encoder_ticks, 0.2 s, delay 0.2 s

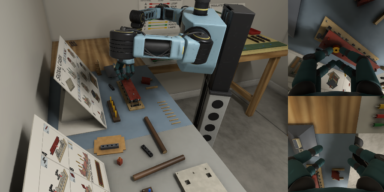R joints 79 58 -78 130 -93 95 44, 364 -178 100, 0 0 -100, -89 -46 0, 57, tips 19 -37 119, 19 36 119, -19 36 119, -19 -36 119. L joints 96 23 -103 113 -95 90 -118, 393 66 68, 11 21 -97, -89 46 0, 13, tips 18 15 130, 19 -14 130, -19 -7 128, -19 7 128. Torso joints 684. Base. Camera 192 947 588, 8 -81 -58, -99 -13 4
2944,2712,1156,3529,984,3132,2545,57,19,-37,119,19,36,119,-19,36,119,-19,-36,119,3144,2308,877,3329,966,3074,710,13,18,15,130,19,-14,130,-19,-7,128,-19,7,128,684,0,0,2048

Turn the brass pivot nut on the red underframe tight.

2944,2711,1156,3529,984,3132,2545,57,19,-36,119,19,37,119,-19,37,119,-19,-37,119,3162,2363,859,3405,884,2971,189,0,18,12,130,19,-9,129,-19,-5,127,-19,5,127,684,0,0,2048
